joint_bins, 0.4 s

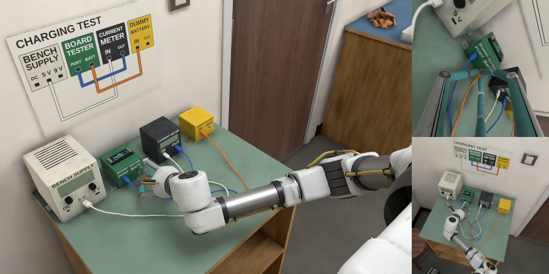R joints 39 25 -75 96 -16 -68 142, 701 -38 846, 86 -1 -52, 25 -86 44, 6, tips 0 -11 199, 5 3 198, -9 7 200. Torso joints 387. Camera 13 280 1593, 60 -49 -64, -64 -77 -1

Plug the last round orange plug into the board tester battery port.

130 126 129 123 129 131 127 0 128 128 128 128 128 128 128 128 128 128
